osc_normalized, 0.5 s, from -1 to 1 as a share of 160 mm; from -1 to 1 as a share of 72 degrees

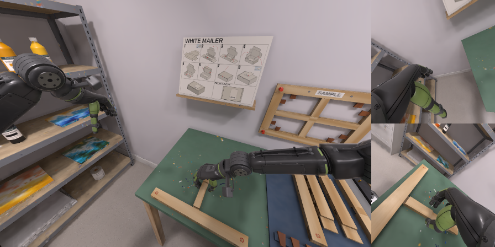R 422 -64 56, -1 -1 -100, 41 91 -1, 35, tips 15 22 124, 24 72 125, 7 72 125, -10 40 66, -21 39 59. L 502 331 337, 1 0 -100, -100 0 -1, 96, tips 15 12 123, 21 -106 124, 4 -106 125, -13 -107 122, -28 -104 102. Base. Camera 112 6 587, 84 4 -54, 5 -100 0

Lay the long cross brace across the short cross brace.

[-0.050, -0.363, 0.027, -0.001, 0.001, -0.234, 0.26, 0.000, 0.000, 0.000, 0.000, 0.000, 0.000, 0.000, 0.000, 0.000, 0.000, 0.000, 0.000, 0.000, 0.000, 0.000, -0.002, -0.002, 0.001, 0.000, 0.000, 0.000, -1.00, 0.000, 0.000, 0.000, 0.000, 0.000, 0.000, 0.000, 0.000, 0.000, 0.000, 0.000, 0.000, 0.000, 0.000, 0.000, 0.000, 0.000, 0.000]
